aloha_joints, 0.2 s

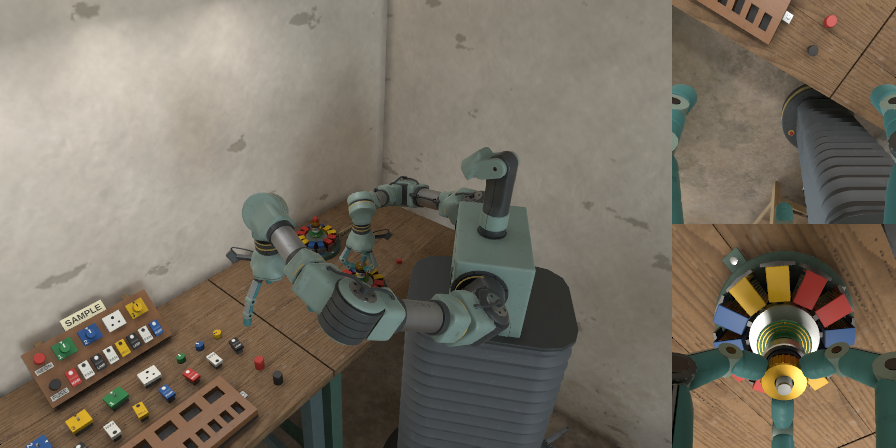R joints 63 49 -59 129 -152 138 117, 387 -229 114, 0 0 -100, 11 99 0, 28, tips 0 -22 132, 20 10 132, -19 10 132. L joints 128 41 -106 88 -107 126 -59, 490 262 380, 0 0 -100, 50 -86 0, 142, tips 0 82 147, 71 -41 147, -71 -41 147. Torso joints 372. Base. Camera 145 1078 1159, 20 -81 -55, -97 -23 -2
[2.234, 0.724, -1.842, 1.536, -1.865, 2.202, -1.028, 1.00, 0.000, 0.082, 0.147, 0.071, -0.041, 0.147, -0.071, -0.041, 0.147, 1.091, 0.854, -1.036, 2.243, -2.648, 2.411, 2.041, 0.20, 0.000, -0.022, 0.132, 0.020, 0.010, 0.132, -0.019, 0.010, 0.132, 0.372, 0.000, 0.000, 0.000]

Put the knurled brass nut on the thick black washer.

[2.233, 0.725, -1.842, 1.538, -1.865, 2.201, -1.027, 1.00, 0.000, 0.082, 0.147, 0.071, -0.041, 0.147, -0.071, -0.041, 0.147, 1.036, 0.824, -0.958, 2.239, -2.755, 2.534, 2.629, 0.09, 0.000, -0.020, 0.131, 0.015, 0.008, 0.130, -0.015, 0.007, 0.130, 0.373, 0.000, 0.000, 0.000]
